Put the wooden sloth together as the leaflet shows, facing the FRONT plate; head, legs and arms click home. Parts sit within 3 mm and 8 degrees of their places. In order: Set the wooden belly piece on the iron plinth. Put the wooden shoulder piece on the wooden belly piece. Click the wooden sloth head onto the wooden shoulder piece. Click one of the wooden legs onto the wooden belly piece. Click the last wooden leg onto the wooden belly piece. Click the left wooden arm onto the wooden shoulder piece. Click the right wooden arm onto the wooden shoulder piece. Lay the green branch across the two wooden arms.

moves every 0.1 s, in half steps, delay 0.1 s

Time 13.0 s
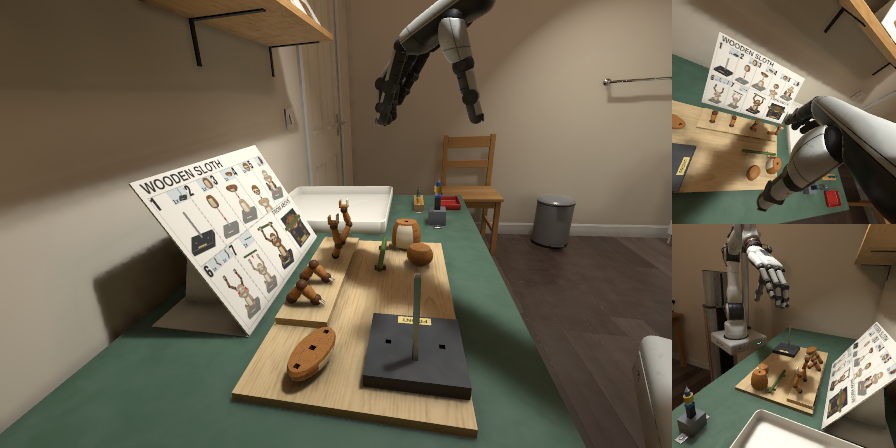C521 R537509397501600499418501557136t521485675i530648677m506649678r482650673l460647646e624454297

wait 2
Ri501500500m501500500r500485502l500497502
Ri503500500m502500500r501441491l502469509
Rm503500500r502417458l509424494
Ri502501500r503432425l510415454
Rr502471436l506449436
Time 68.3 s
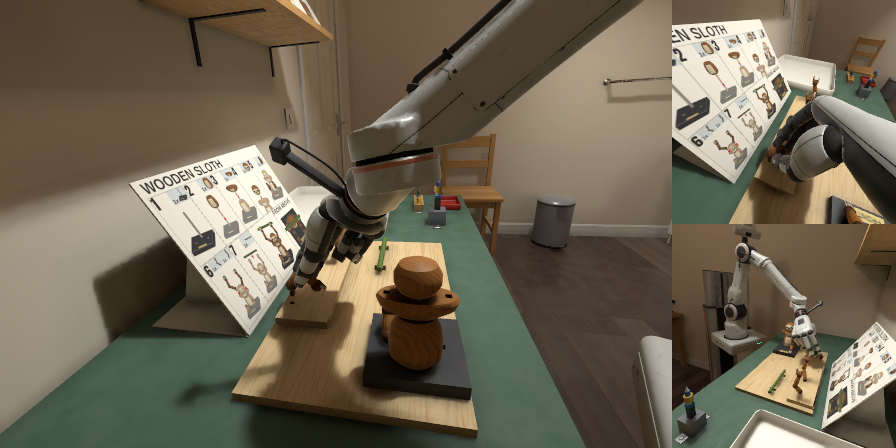C521 R483566372451587505508499600009t521550676i534579678m507582678r485560580l469560572e603455312

R556444495500452500500
R548460493500464500500
R536474494500472500500
R529482496502478501500
R525488495500482500500
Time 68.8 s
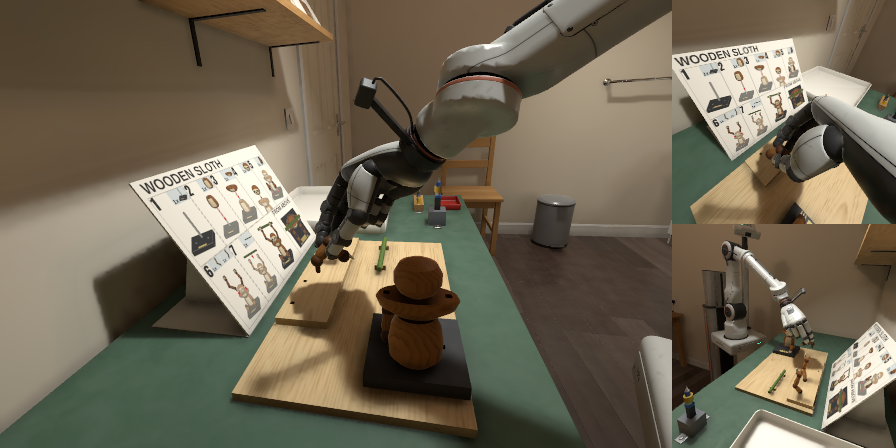C521 R496554369452587487471499596009t521550675i534579678m507582678r485560580l469560572e623454305

R522488495500486500500
R521490497500486500500
R519494495500486500500
R518492497500488500500
R521494497500486500500
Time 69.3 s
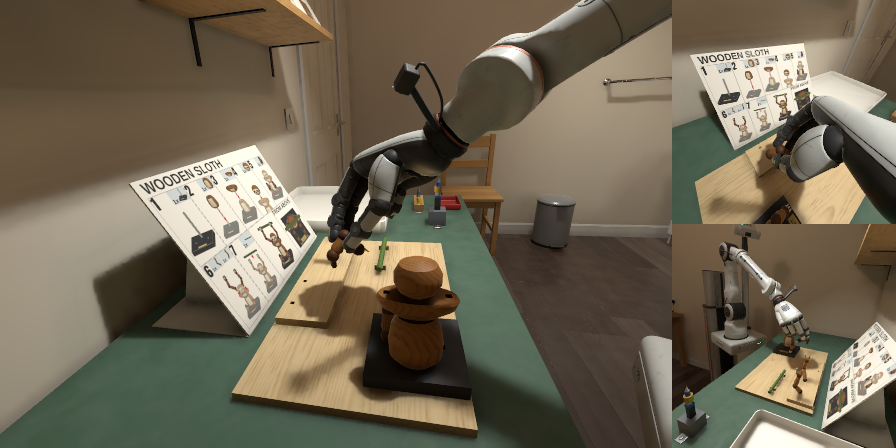C521 R501552367454587480459499591009t521550675i534579678m507582678r485560580l469560572e627454302

R522494495500484500500
R525496492500482500500
R528496492500482500500
R532498490500478500500
R539500488500472500500
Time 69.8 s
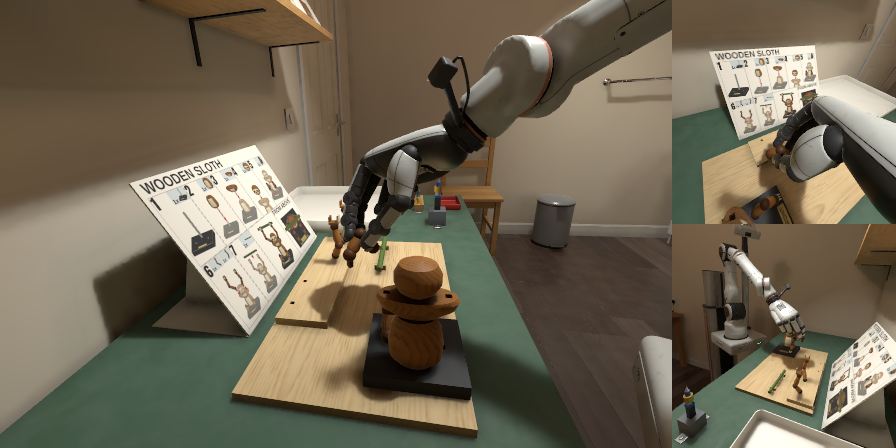C521 R508551365457587474445498584009t521550675i534579678m507582678r485560580l469560572e630455297

R547506484497466500500
R551510480499462502500
R556520473500454500500
R560532462498446499500
R558544455498442499500
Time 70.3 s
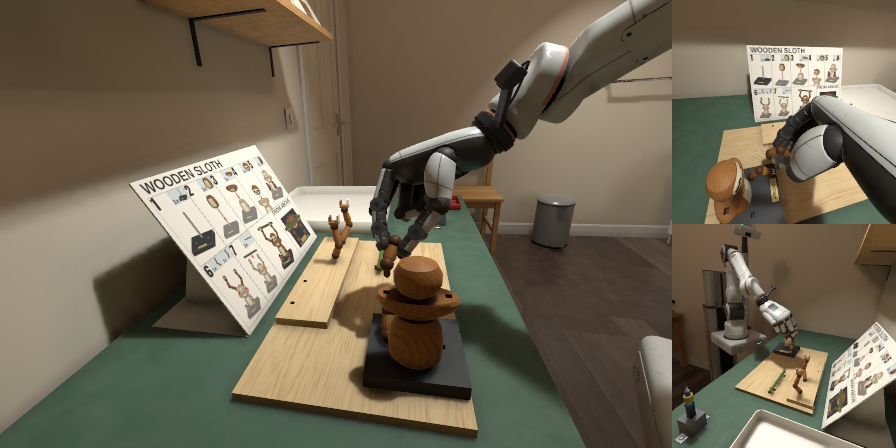C521 R522554358468586461419497559009t521550675i534579678m507582678r485560580l469560572e626455295

R549554450498438499500
R534558456498446499500
R520552470496466499500
R510538485497484497500
R505522494
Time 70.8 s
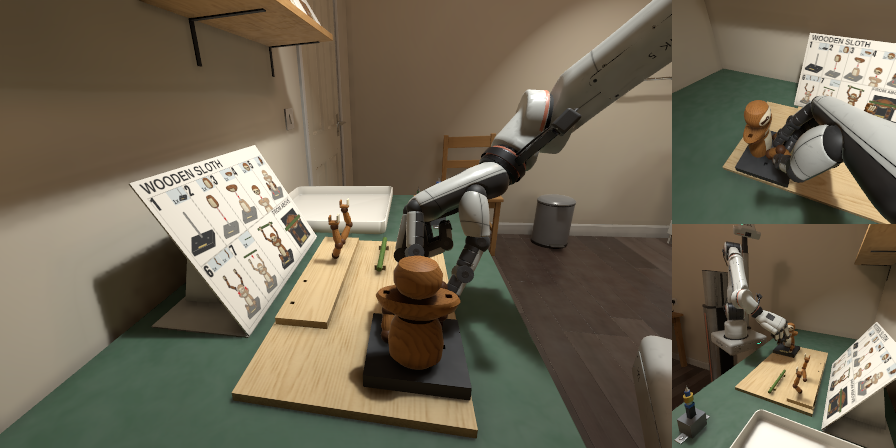C521 R532567347487586451402496520009t521550675i534579678m507582678r485560580l469560572e618453307

R504510495498496499500
hold
hold
hold
hold
hold
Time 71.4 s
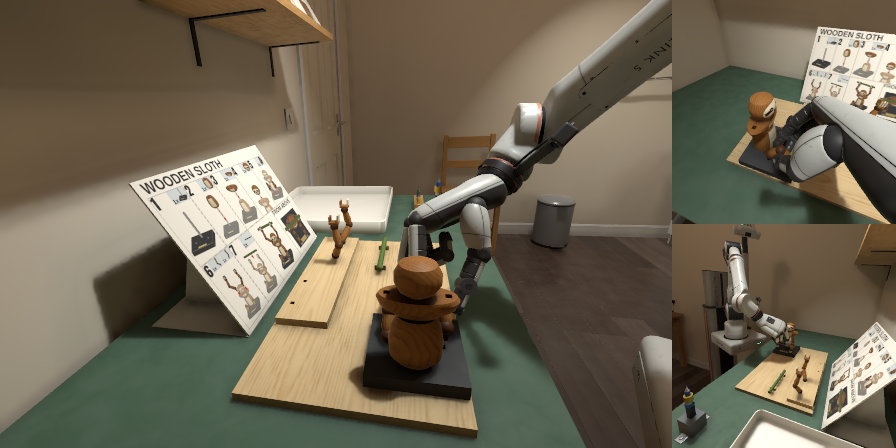C521 R533569346489586450402497518009t521550675i534579678m507582678r485560580l469560572e617453309

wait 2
R498502496500502503500
R497506495502504504500
R498508496
R501506498
R501506498
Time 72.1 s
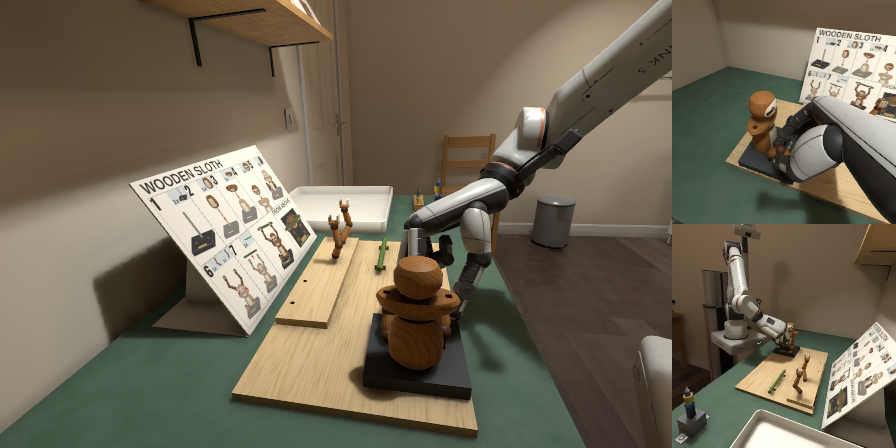C521 R532571346486586451402496520009t521550675i534579678m507582678r485560580l469560572e617453308

R500508500
R500510500
R502510501
hold
hold
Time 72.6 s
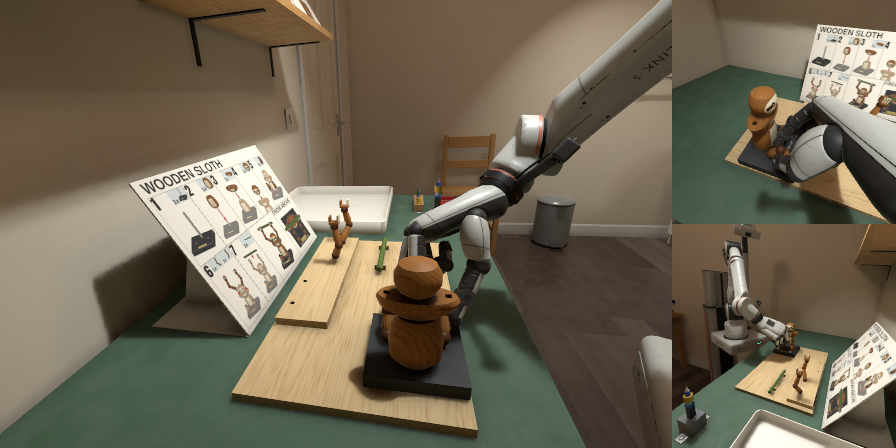C521 R532573346486586451402495520009t521550675i534579678m507582678r485560580l469560572e616453310

hold
R501502498503500500500
R500506497
R500508497506500499500
R501510496510500498500
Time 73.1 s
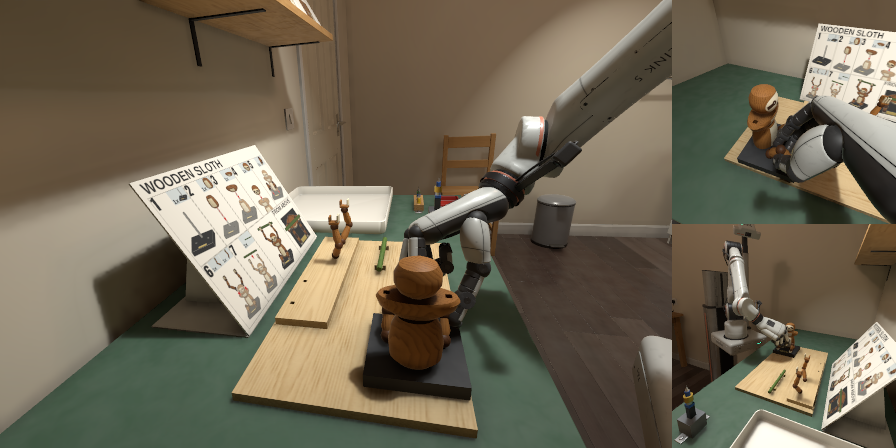C521 R532574345486587453402495520009t521550675i534579678m507582678r485560580l469560572e616453310

R501514493510498498500
R501518493510498498500
hold
hold
hold
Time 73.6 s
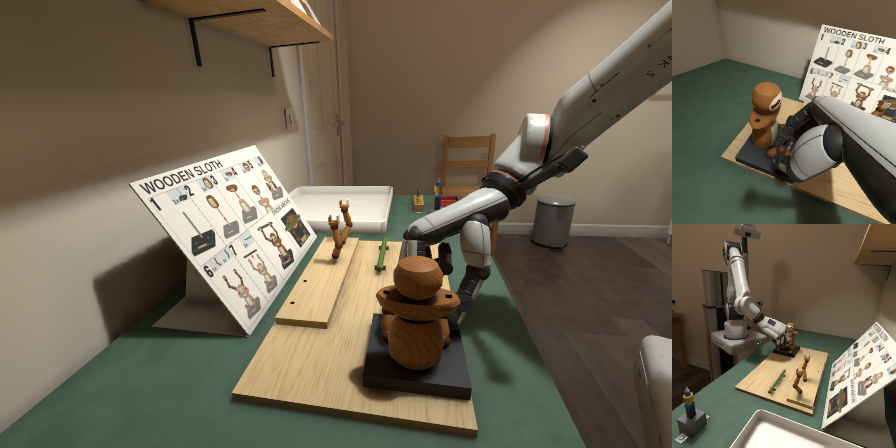C521 R532574345486589457402494519008t522550675i534578677m507581678r485560580l469560572e618453307

R504508495t502520493i498491496m501490495
R504502495t500501500i500499500m500499500
R503500497t500499500i500501500m500501500
Rt500499500i500501500m499501500
Rt500499499i500502499m499501499
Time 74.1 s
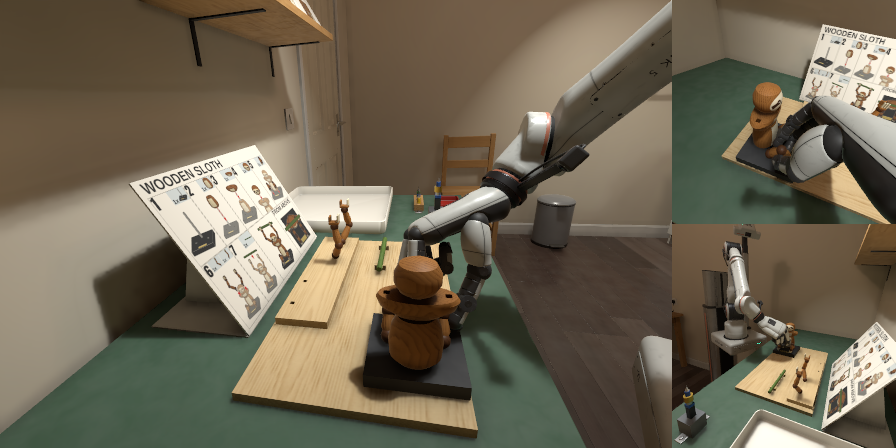C521 R532574345487590458402495519013t521547676i535581677m507583678r485560580l469560572e618454306

Rt500498500i500502500m500502500
Rt500492500i500510500m501509499r500500504l501498504
Rt500494501i500511501m502509500r500498505l500498504
Ri499508501m501506500r501496506l501497508
R500492500t500497500i499507501m501503500r500498508l500499505
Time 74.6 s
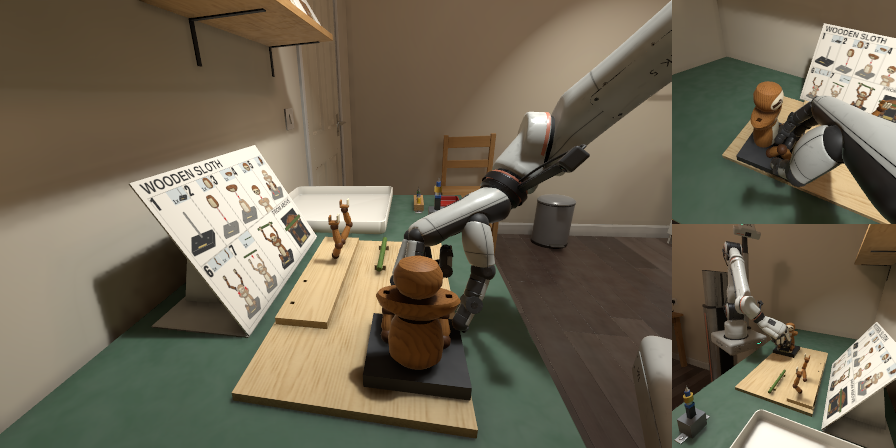C521 R532574345488590458402495519029t521541676i534590677m508593678r486558585l469557577e618453306

R500468500t500492500i499512501m500507500l501500504
R495446509501502498500t500491500i500514500m500508500r500501505l501500502
R479434535504508495500i500512500r500500503l501500502
R463434560506514489500i500501500r500500503l500500502
R451440581510520485500i500497500l500500502
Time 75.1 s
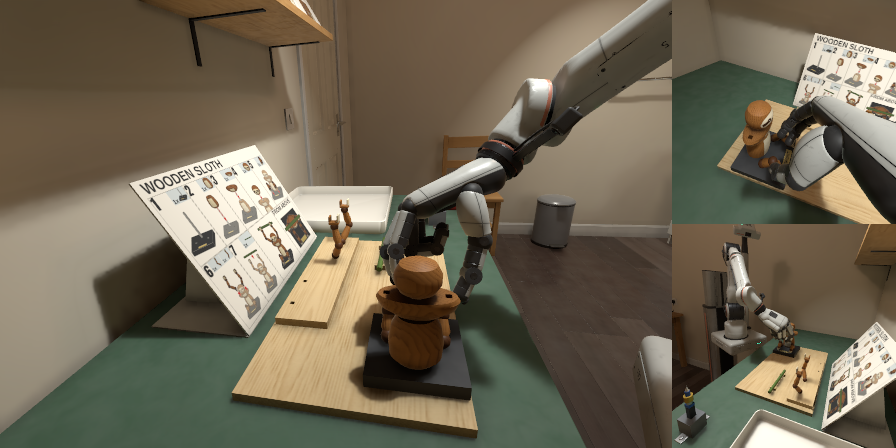C521 R528561352489592461403499525050t521532676i533605678m509601678r486557593l469557582e622454302

R445452592513524485500
R441456599514524483500l501499501
R440460601516524484500i500499500l501499501
R439462600516526484500
R440464598516526484500
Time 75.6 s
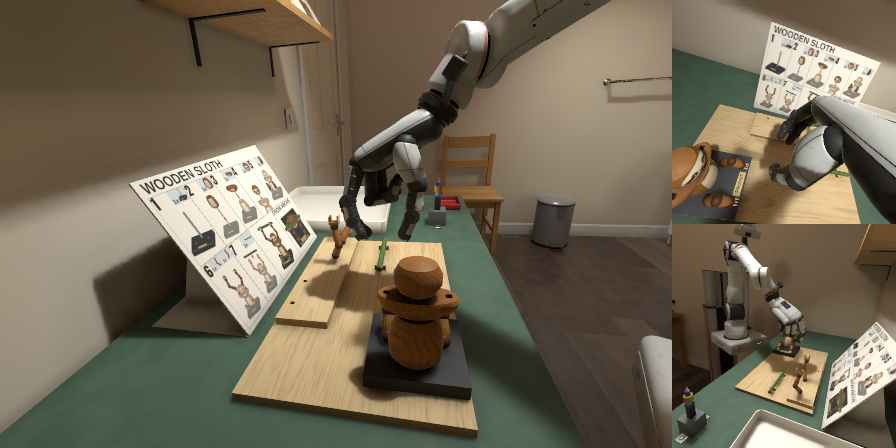C521 R512550379498596473412511546049t521531676i533602678m509601678r486557594l470555584e612454313

R439468600517524486500
R439476600517524486500
R442490592516522487500
R453506576515518489500
R471520548511512493500
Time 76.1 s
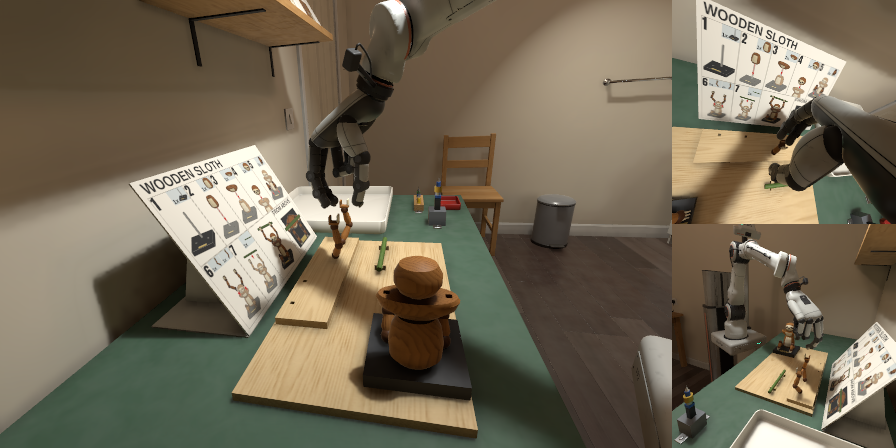C521 R497546405508598484425516564049t521531676i533601678m509601678r486557594l470555584e595459328

R485524524
R497516510503502500500
R499508504
hold
hold
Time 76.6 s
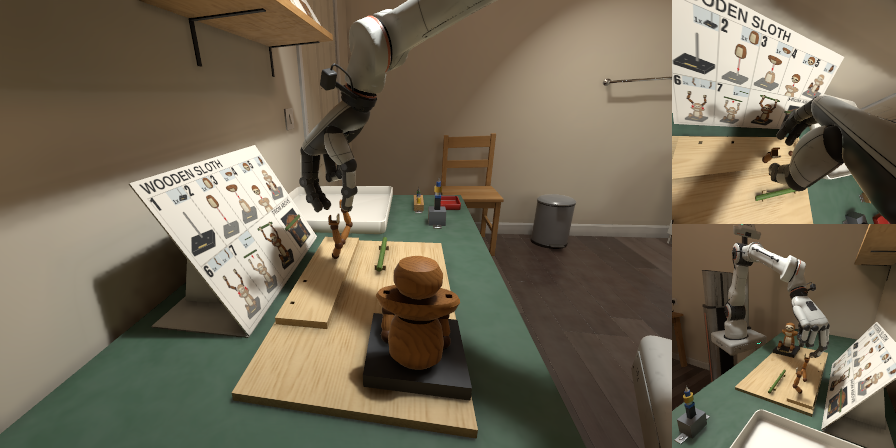C521 R495550409509599486427516567049t521531676i533601678m509601678r486557594l470555584e592460331

hold
R504520498502500501500m500499500
R506540499t500504500i500495500m500495500
R506552499502498501500
R504548498t500504500i500495500m500495500
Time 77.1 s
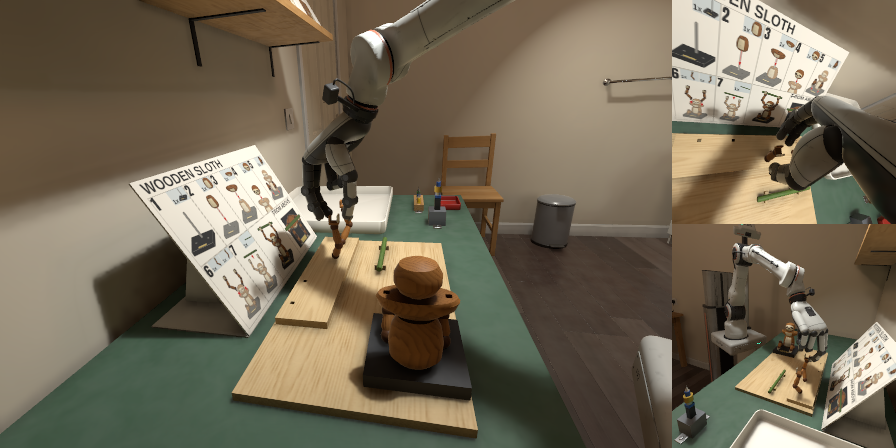C521 R495557409508599487427515566042t521534676i533597678m508597678r486557594l470555584e591461332

R504544498502500501500t500503500i500495500m500495500
R503538500t500503500i500495500m500495500
R503528500t500503500i500495500m500495500
R501518498t500503500i500495500m500495500
R501508498t500504500i500495500m500495500
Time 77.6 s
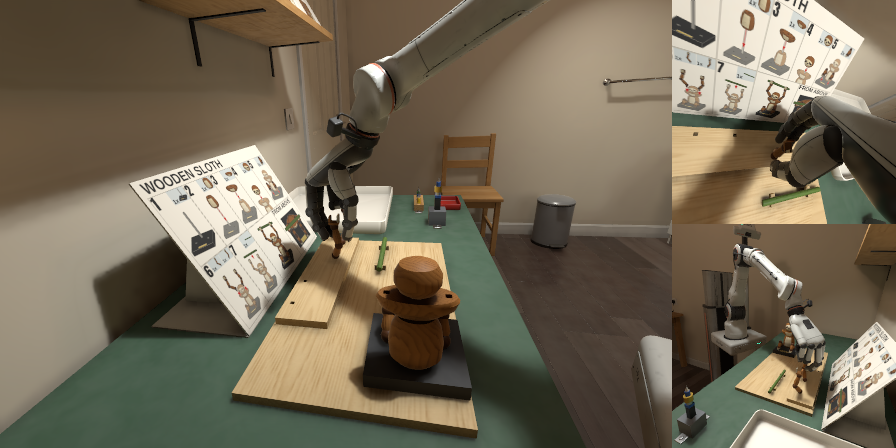C521 R495567409508599488427514566030t522539676i533590678m508589678r486557594l470555584e590462333

Rt500504500i500495500m500495500
Rt500504500i500495500m501495500
Rt500504500i500495500m501495500
Rt500504500i500495500m500495500
Rt500504500i500495500m500495500
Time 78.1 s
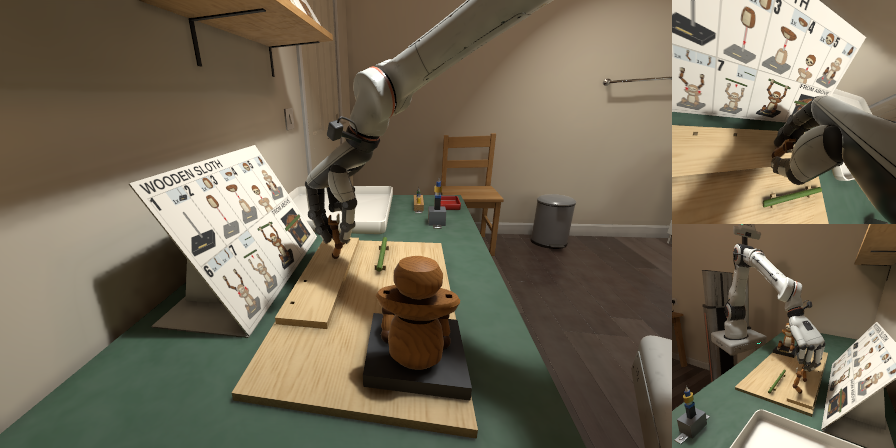C521 R495567409508599488427514567015t522545676i533582678m509581678r486557594l470555584e590462333

Rt500504500i500495500m500495500
Rt499504500i500495500m500494500
Rt499500500m500500499
Rt500509497i499495498m499495497r500500498l500500499
Rt502520494i498492496m499491495r500500496l501500496
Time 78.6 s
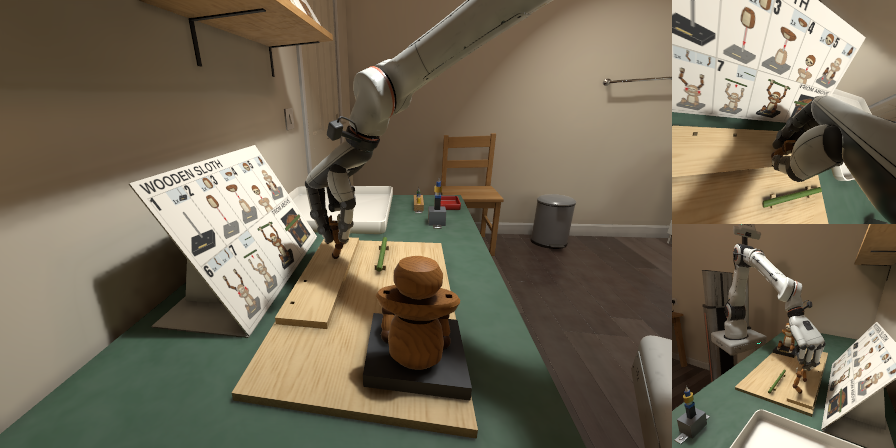C521 R495567409508599488427514567008t521548676i534577678m509578678r486557594l470555584e590462333

Rt502523492i498490495m499488494r500500496
Rt502517495i498493497m499491496r500500496l501501496
Rr500500496l501501496
Ri498492497r500500496
R503496500r500501496l500501497
